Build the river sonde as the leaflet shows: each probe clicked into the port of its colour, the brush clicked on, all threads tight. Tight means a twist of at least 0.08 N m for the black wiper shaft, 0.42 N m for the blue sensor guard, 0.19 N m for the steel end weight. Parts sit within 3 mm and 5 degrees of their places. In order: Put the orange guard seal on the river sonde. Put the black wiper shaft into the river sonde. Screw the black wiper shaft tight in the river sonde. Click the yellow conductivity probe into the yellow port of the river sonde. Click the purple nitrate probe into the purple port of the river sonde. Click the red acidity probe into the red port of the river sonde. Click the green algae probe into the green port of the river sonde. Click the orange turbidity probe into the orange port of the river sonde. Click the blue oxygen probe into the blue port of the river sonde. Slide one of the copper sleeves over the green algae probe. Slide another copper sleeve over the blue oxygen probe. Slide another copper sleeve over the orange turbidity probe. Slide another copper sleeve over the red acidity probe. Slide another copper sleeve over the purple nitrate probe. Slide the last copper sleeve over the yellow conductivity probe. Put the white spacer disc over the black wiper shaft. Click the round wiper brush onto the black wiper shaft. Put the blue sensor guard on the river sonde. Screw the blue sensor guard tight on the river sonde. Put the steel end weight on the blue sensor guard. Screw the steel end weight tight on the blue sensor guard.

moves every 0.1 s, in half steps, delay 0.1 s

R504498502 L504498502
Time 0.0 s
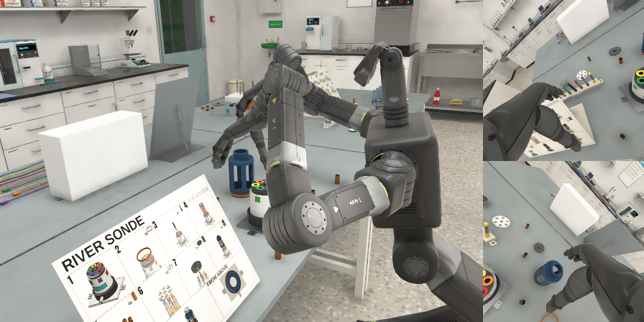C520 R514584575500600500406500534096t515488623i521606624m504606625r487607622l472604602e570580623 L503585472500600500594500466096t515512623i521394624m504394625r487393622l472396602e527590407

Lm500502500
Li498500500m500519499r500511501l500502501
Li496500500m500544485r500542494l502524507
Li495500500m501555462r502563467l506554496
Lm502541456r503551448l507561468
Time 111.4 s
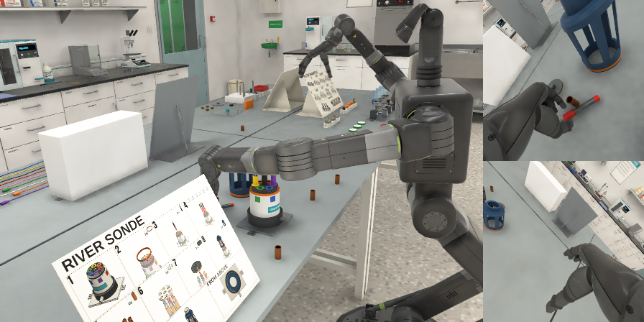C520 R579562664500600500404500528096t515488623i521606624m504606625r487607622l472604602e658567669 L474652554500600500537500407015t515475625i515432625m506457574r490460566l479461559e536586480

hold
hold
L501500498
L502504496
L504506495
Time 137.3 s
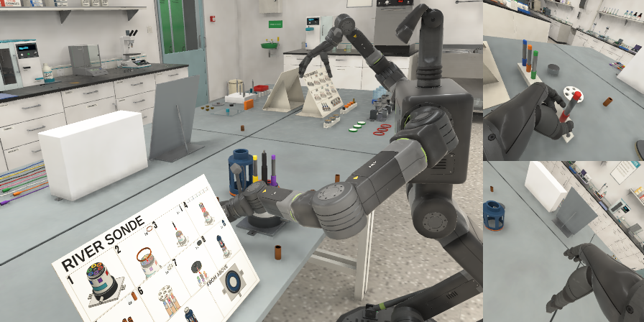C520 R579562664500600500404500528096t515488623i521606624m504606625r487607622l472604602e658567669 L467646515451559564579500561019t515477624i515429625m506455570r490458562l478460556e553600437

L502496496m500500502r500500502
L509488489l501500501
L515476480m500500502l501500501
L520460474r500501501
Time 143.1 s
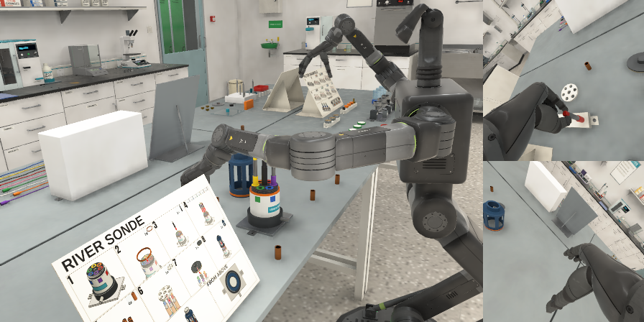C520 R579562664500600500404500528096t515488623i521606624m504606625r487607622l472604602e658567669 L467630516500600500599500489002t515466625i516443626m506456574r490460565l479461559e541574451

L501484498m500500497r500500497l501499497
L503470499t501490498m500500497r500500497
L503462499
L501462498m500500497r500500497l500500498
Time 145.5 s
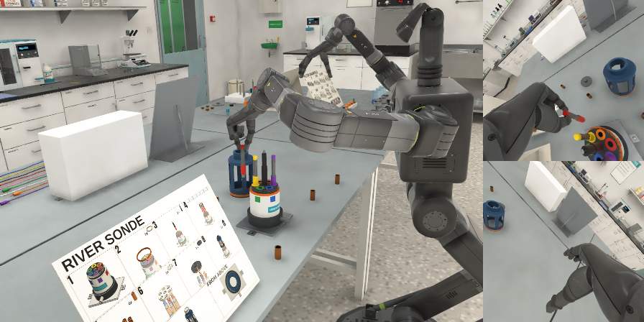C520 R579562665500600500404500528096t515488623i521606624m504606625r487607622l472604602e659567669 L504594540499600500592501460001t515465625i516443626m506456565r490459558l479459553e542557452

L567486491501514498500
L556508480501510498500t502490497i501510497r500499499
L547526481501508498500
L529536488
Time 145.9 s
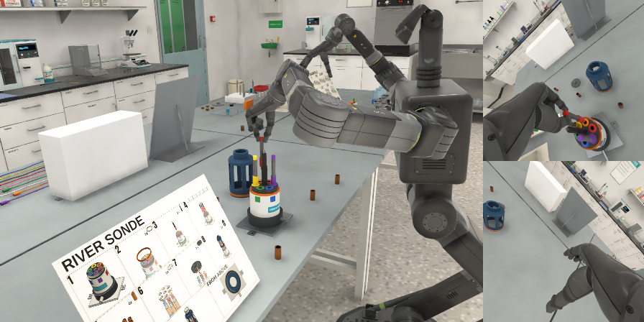C520 R579562664500600500404500528096t515488623i521606624m504606625r487607622l472604602e658567669 L518591540499600500587501450001t515465625i516443626m506456565r490458558l479459553e544554449

L510534496500502500500
L501522498
L499510497
hold
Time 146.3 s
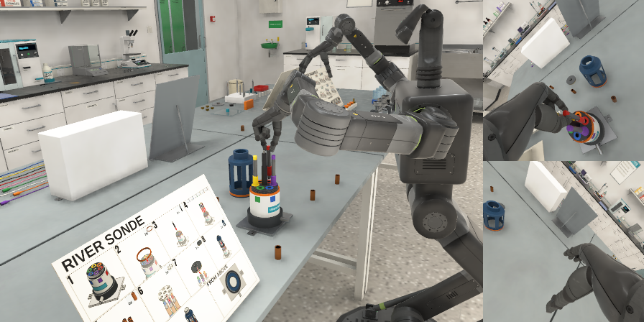C520 R579562665500600500404500528096t515488623i521606624m504606625r487607622l472604602e658567669 L522598539500600500586500448001t515465625i516442626m506456565r490458557l479459552e544558447

hold
hold
L501504498
L500512500
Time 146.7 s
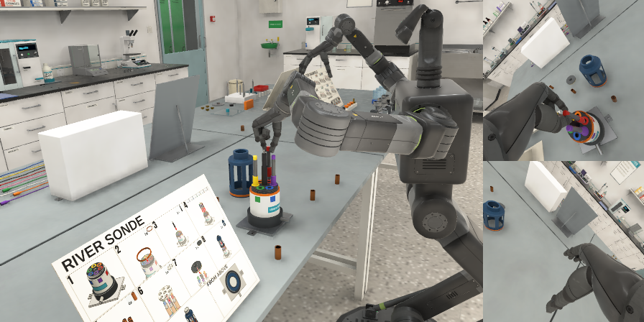C520 R579562665500600500404500528096t515488623i521606624m504606625r487607622l472604602e658567669 L522598539500600500586500448001t515465625i516442626m506456565r490458557l479459552e544558446

L500514500
L499512497
L499506497
hold
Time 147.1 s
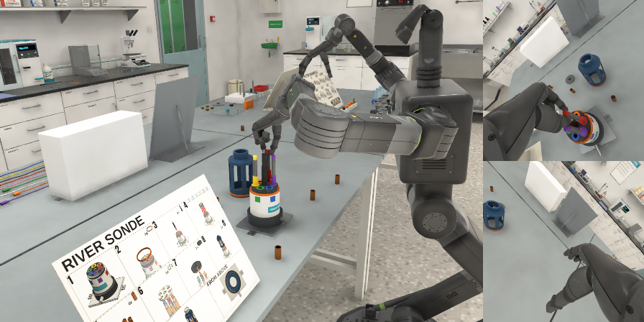C520 R579562665500600500404500528096t515488623i521606624m504606625r487607622l472604602e658567669 L522601539500600500586500448001t515465625i516442626m506456565r490458557l479459552e544559447

L502502496
hold
hold
hold
L500506496t502485495i503516494r500500501
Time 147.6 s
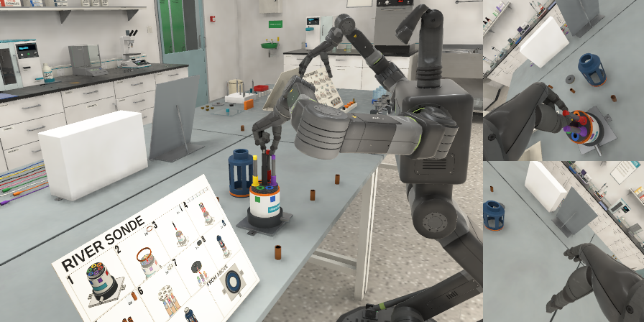C520 R579562664500600500404500528096t515488623i521606624m504606625r487607622l472604602e658567669 L522601539500600500586501448001t515465625i516442626m506456565r490458557l479459552e544559446

L500512496t502478491i504523490
L500516496t503476490i505525488m500499499r500499499l500500499
L500518496i504525489
L500520496m500499498
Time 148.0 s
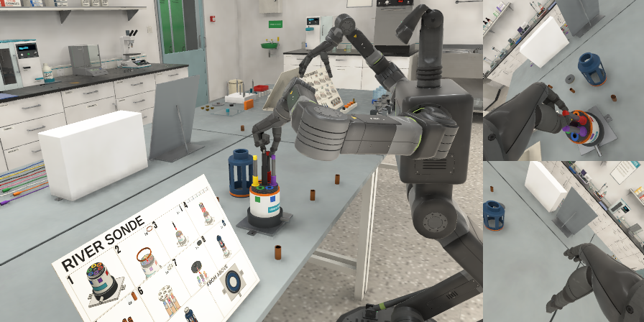C520 R579562664500600500404500528096t515488623i521606624m504606625r487607622l472604602e658567669 L522602539499600501586501448000t515464625i516444626m506455564r490457557l478459552e544560446

L500522496l500499499e501500498
hold
hold
L502504496
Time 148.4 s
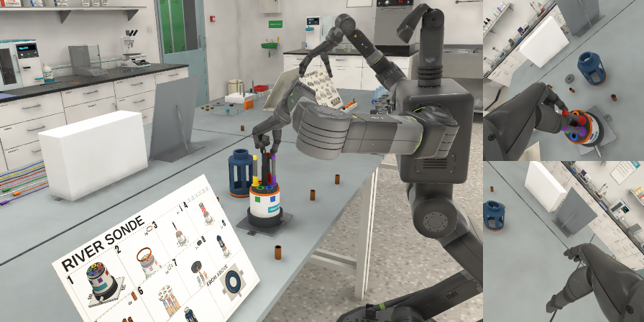C520 R580562664500600500404500528096t515488623i521606624m504606625r487607622l472604602e658567669 L522603539499600501586501448000t515464624i516443626m506455563r490457556l478458551e544560446

L502494496
L499494497
hold
hold
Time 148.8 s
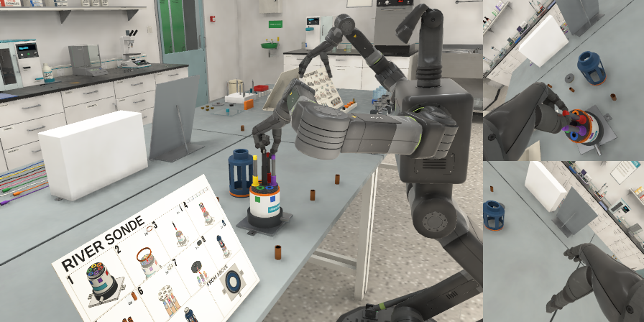C520 R579562665500600500404500528096t515488623i521606624m504606625r487607622l472604602e658567669 L522603539500600500586500448000t515464624i516443626m506455563r490457556l478458551e544559446

hold
Lt501488496i502513495
Lt500501500i500501500
Li500499500
Lt500501500i500498500
Lt500501500i500498500
Lt500502500i499498500
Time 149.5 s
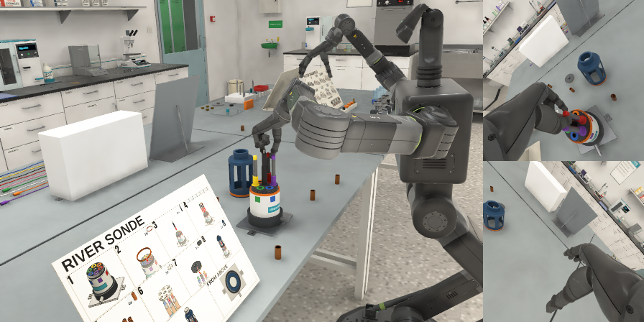C520 R579562665500600500404500528096t515488623i521606624m504606625r487607622l472604602e658567669 L522603539500600500586500448004t515467625i516441626m506455563r490457556l478458551e544559446

Lt500508499i499492499m500502503r500501502l501502502
Lt500508499i499494499m500501504r500503504l500501503
Lt500508499m500501507r500502506l501502506
Li500499500m500500504r500500504l500501504
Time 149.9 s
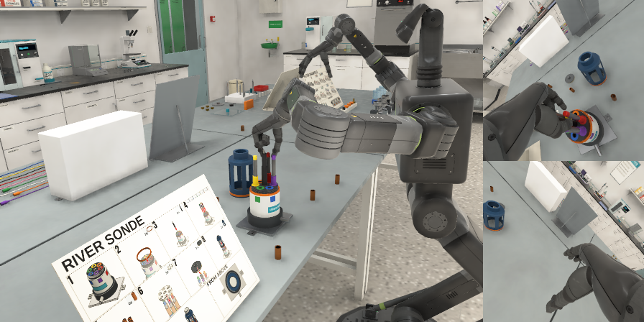C520 R579562665500600500404500528096t515488623i521606624m504606625r487607622l472604602e658567669 L522603539500600500586500448013t515473624i515435625m507456566r490459559l478459553e544559446

L502488496r500500503
L501470498m500500502r500500502l500500502
L500450496t499500501r500500502
L499436493t499498501m500500502r500500502
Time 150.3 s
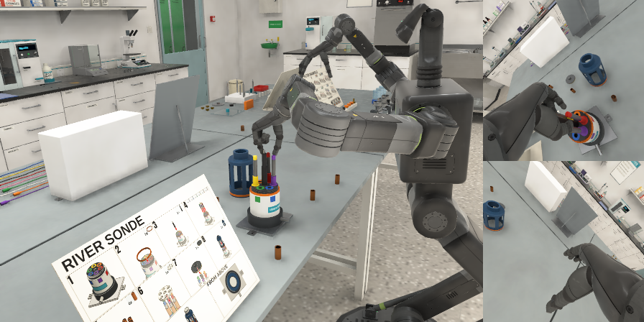C520 R579562664500600500404500528096t515488623i521606624m504606625r487607622l472604602e658567669 L522599539500600500586500448016t515476624i515434626m507456570r490459564l478460557e544558446

L495442481500508500500t500496501m500500502r500500502l500500501
L487462464500520500500t500496500m500500502
L480486446500528500500m499500502
L476502433500534500500m499500502l501500501
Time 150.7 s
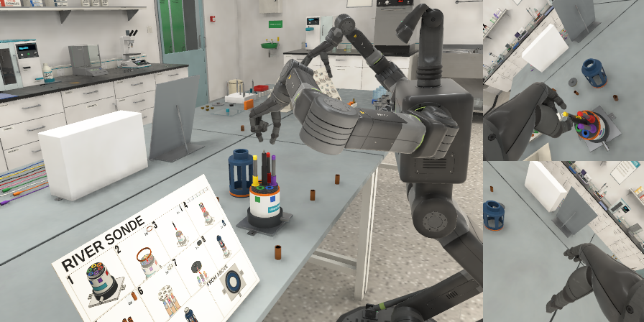C520 R579562665500600499404500528096t515488623i521606624m504606625r487607622l472604602e658567669 L520589534499600500581500441013t515473625i515434626m507457572r490459566l478460559e547555443

L477514432500536500500
L477522436500538500500m500500501
L479530443500536500500
L481538448500536500500
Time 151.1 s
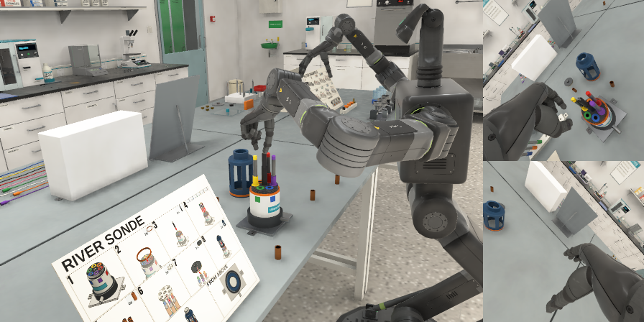C520 R579562664500600500404500528096t515488623i521606624m504606625r487607622l472604602e658567669 L515593521500600500563500422012t515472624i515434626m506457574r490459566l479460560e553562430

L482546451500536500500e524528469
L484554452500536500500e522524474
L485550459500532500500e517520481
L489538469500526500500
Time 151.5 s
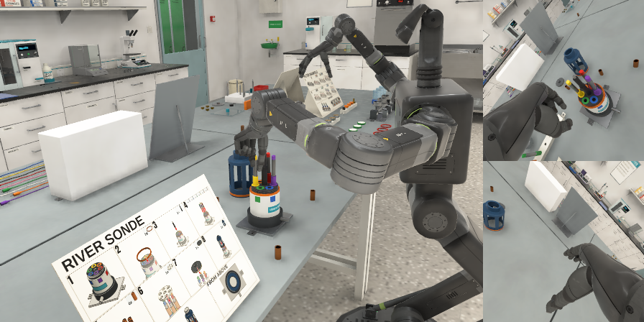C520 R579562664500600500404500528096t515488623i521606624m504606625r487607622l472604602e658567669 L511603511500600500541500409012t515472624i515434626m506457574r490459566l479460560e559568424

L493522482500516500500
L497508492
hold
hold
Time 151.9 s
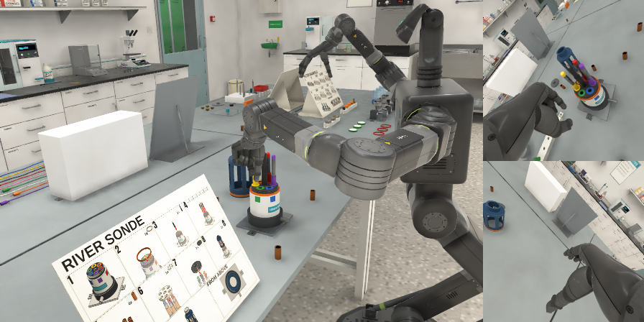C520 R579562664500600500404500528096t515488623i521606624m504606625r487607622l472604602e658567669 L510607508500600500532500405012t515472624i515434626m506457574r490459566l479460560e560571422

hold
hold
hold
L500500500
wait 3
B500502498
B500509492
B500519484
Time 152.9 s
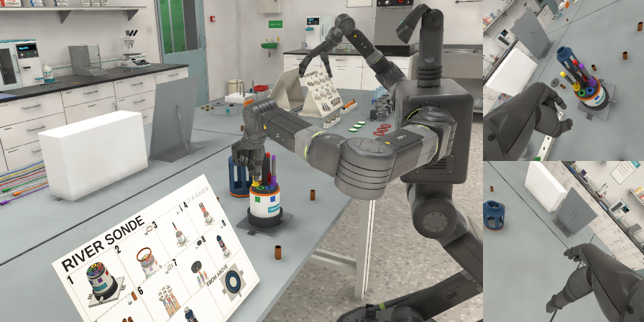C520 R579562664500600500404500528096t515488623i521606624m504606625r487607622l472604602e658567669 L510607508500600500532500405012t515472624i515434626m506457574r490459566l479460560e560571422

B500530475
B501540468
B501548461
B502555455
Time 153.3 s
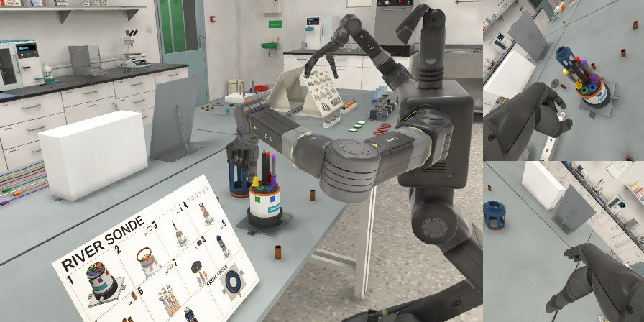C520 R586562655500600500407500536096t515488623i521606624m504606625r487607622l472604602e665567650 L504607505500600500525500403012t515472624i515434626m506457574r490459566l479460560e544571414

B502560450
L501498503 B503565446
B503566445
B503567444
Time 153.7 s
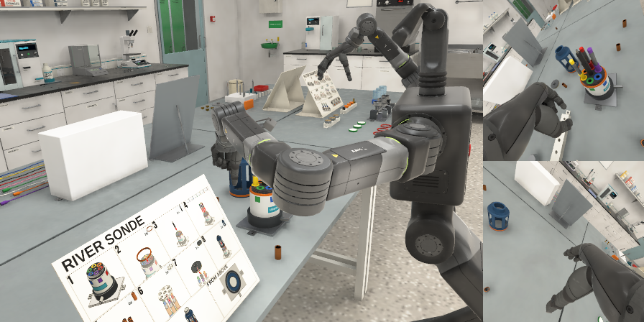C520 R595562640500600500412500547096t515488623i521606624m504606625r487607622l472604602e673567628 L494607502500600500512500401012t515472624i515434626m506457574r490459566l479460560e525571407

B502567444
B502564446
B502560450
B502553456
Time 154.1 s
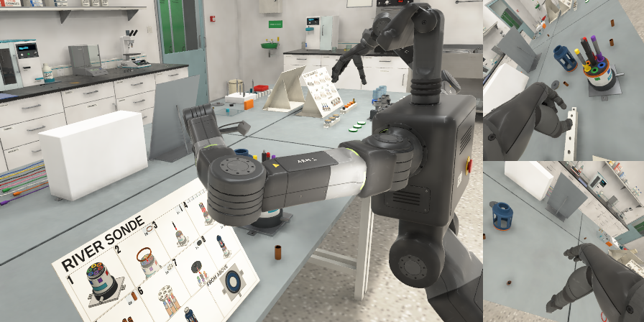C520 R604562617500600500422500563096t515488623i521606624m504606625r487607622l472604602e679567588 L480607499500600500494500400012t515472624i515434626m506457574r490459566l479460560e490571401

B501546462
B501539468
B501529476
B500519484
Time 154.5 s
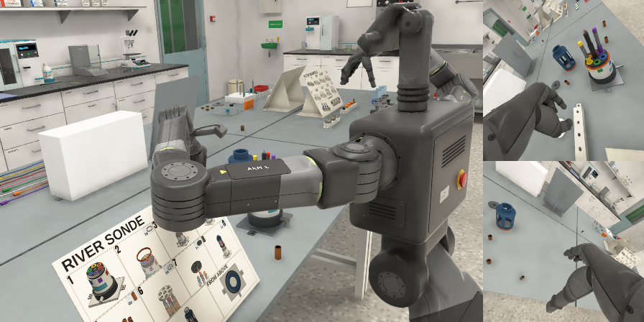C520 R606562604500600500428500570096t515488623i521606624m504606625r487607622l472604602e679567572 L472607499500600500484500401012t515472624i515434626m506457574r490459566l479460560e476571400

B500508493
hold
hold
hold
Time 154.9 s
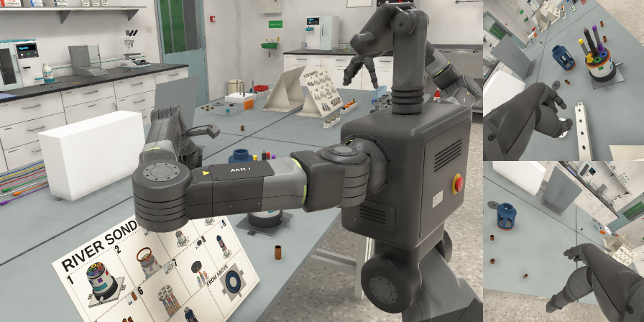C520 R607562601500600500430500572096t515488623i521606624m504606625r487607622l472604602e678567566 L470607499500600500481500402012t515472624i515434626m506457574r490459566l479460560e470571400

hold
hold
hold
Le502482496
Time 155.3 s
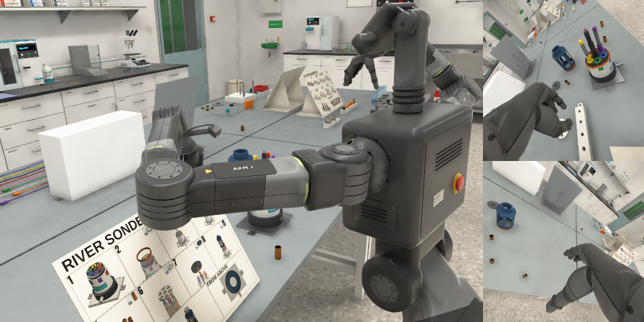C520 R608562601500600500430500572096t515488623i521606624m504606625r487607622l472604602e678567566 L470607500500600500481500402012t515472624i515434626m506457574r490459566l479460560e471571400

Le503464499
Le503462497
Re501498498 Le505464498
Le506464501
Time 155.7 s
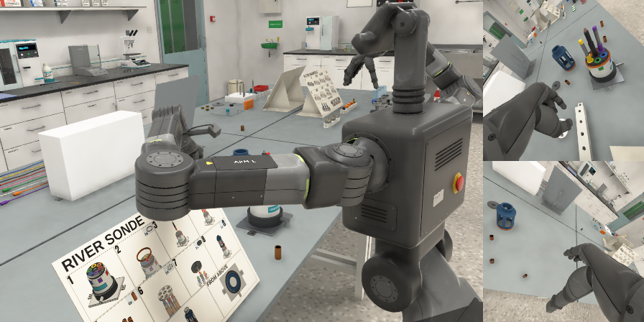C520 R608562601500600500430500572096t515488623i521606624m504606625r487607622l472604602e678567566 L470607500500600500481500402012t515472624i515434626m506457574r490459566l479460560e471565400

Le506462501
Le506466501
Le508460501
L501500498e508464501
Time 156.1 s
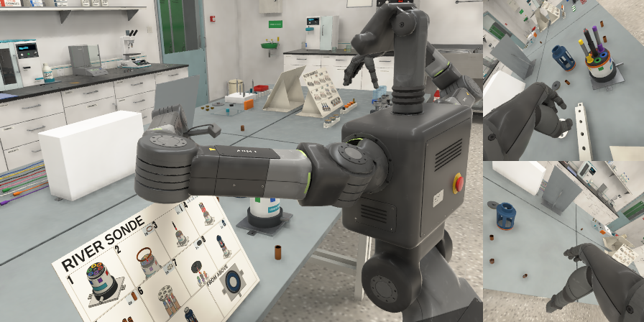C520 R608562601500600500430500572096t515488623i521606624m504606625r487607622l472604602e678567566 L470607500500600500481500402012t515472624i515434626m506457574r490459566l479460560e473556400

Le507468503
hold
hold
hold
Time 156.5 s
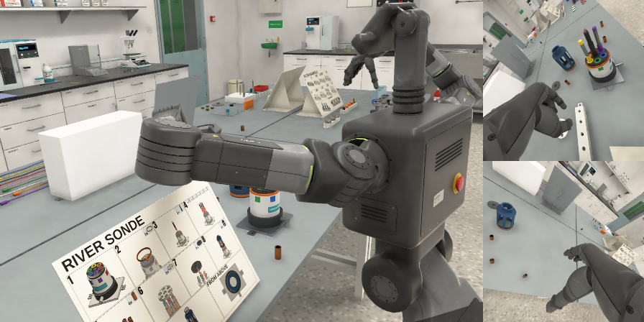C520 R608562601500600500430500572096t515488623i521606624m504606625r487607622l472604602e678567566 L470607500500600500481500402012t515472624i515434626m506457574r490459566l479460560e474552400

L486504487500510500500
L473510478500522500500
L461518468500532500500
L457520464500536500500e496518500
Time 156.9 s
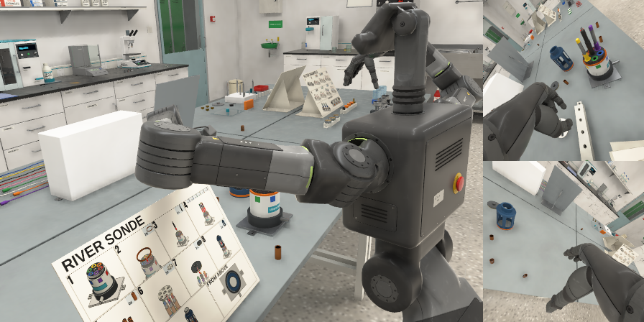C520 R608562601500600500430500572096t515488623i521606624m504606625r487607622l472604602e678567566 L467608497500600500474500403012t515472624i515434626m506457574r490459566l479460560e473554399

L455520463500536500500
L455518463500536500500
L455520463500536500500
L455520463500538500500
